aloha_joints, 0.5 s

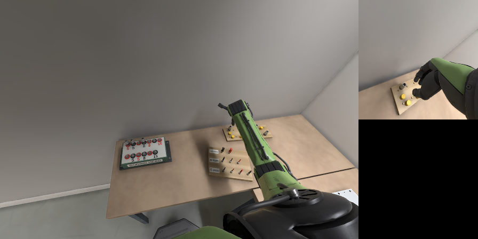R joints 19 34 83 -82 58, 529 -488 135, 1 -3 -100, 45 -89 3, 18, tips 15 31 124, 24 63 125, 6 63 125, -10 40 66. Torso joints 823. Base. Head -17 49. Camera 124 -24 755, 63 -19 -75, -30 -96 0
[0.323, 0.595, 1.451, -1.436, 1.012, 0.18, 0.015, 0.031, 0.124, 0.024, 0.063, 0.125, 0.006, 0.063, 0.125, -0.010, 0.040, 0.066, 0.823, 0.000, 0.000, 0.000, -0.300, 0.850]

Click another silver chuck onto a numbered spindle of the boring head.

[0.391, 0.531, 1.097, -1.050, 0.838, 0.19, 0.015, 0.030, 0.124, 0.024, 0.063, 0.125, 0.006, 0.064, 0.125, -0.010, 0.040, 0.066, 0.823, 0.000, 0.000, 0.000, -0.297, 0.850]
